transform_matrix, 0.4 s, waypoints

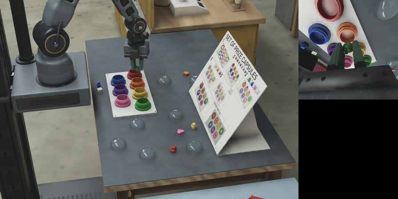R 387 94 94, 1 -1 -100, 94 -33 1, 21. Base. Camera 171 -1670 1084, 12 83 -55, 99 -16 -2
matrix: 0.327 0.945 0.007 0.387 0.945 -0.327 -0.006 0.094 -0.004 0.009 -1.000 0.094; gripper: 0.021
base: 0.000 0.000 0.000

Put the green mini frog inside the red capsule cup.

matrix: 0.011 1.000 0.007 0.380 1.000 -0.011 0.004 0.166 0.004 0.007 -1.000 0.085; gripper: 0.020
